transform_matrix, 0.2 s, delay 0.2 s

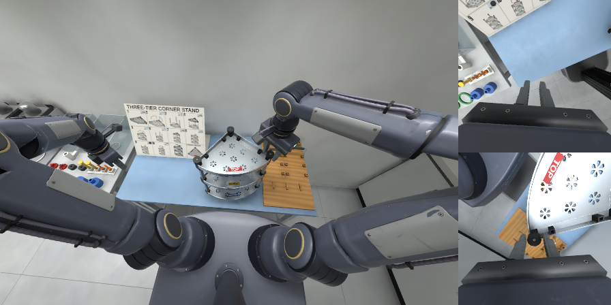R 344 -115 337, 0 0 -100, 72 69 0, 35. L 309 476 231, 0 0 -100, -50 -86 0, 20. Base. Camera 42 7 785, 55 4 -83, 8 -100 0
right matrix: -0.692 0.722 0.002 0.344 0.722 0.692 0.002 -0.115 0.000 0.003 -1.000 0.337; gripper: 0.035
left matrix: 0.863 -0.505 0.001 0.309 -0.505 -0.863 0.002 0.476 0.000 -0.002 -1.000 0.231; gripper: 0.020
base: 0.000 0.000 0.000

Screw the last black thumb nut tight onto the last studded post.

right matrix: -0.999 0.038 -0.004 0.344 0.038 0.999 -0.001 -0.114 0.004 -0.001 -1.000 0.337
left matrix: 0.862 -0.506 0.002 0.309 -0.506 -0.862 0.001 0.476 0.001 -0.002 -1.000 0.231
